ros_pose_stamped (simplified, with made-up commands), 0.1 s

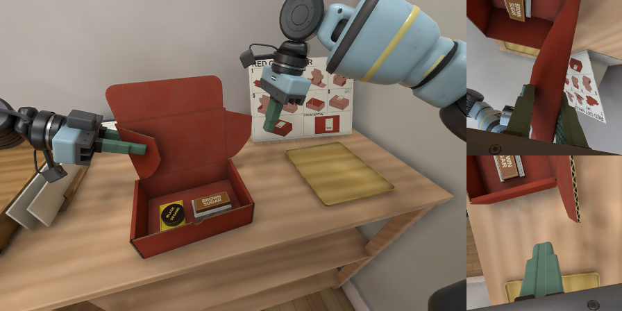R 565 -199 1041, -2 18 -98, 100 8 0, 0. L 569 94 1034, 8 -90 -42, 100 9 0, 22. Base. Head -14 39. Camera 217 -21 1258, 75 -19 -63, -25 -97 0
right_pose: {position: {x: 0.5647, y: -0.1991, z: 1.0410}, orientation: {x: -0.677, y: -0.730, z: -0.061, w: 0.067}}
right_gripper: {position: 0.0000}
left_pose: {position: {x: 0.5686, y: 0.0935, z: 1.0343}, orientation: {x: 0.568, y: 0.621, z: -0.364, w: 0.398}}
left_gripper: {position: 0.0221}
base: {forward: 0.0000, left: 0.0000, turn_left: 0.000}
head: {pan: -0.251, tilt: 0.682}

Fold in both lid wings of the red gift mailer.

right_pose: {position: {x: 0.6108, y: -0.1928, z: 1.0419}, orientation: {x: -0.676, y: -0.729, z: -0.074, w: 0.079}}
right_gripper: {position: 0.0005}
left_pose: {position: {x: 0.5739, y: 0.0942, z: 1.0343}, orientation: {x: 0.568, y: 0.622, z: -0.363, w: 0.399}}
left_gripper: {position: 0.0121}
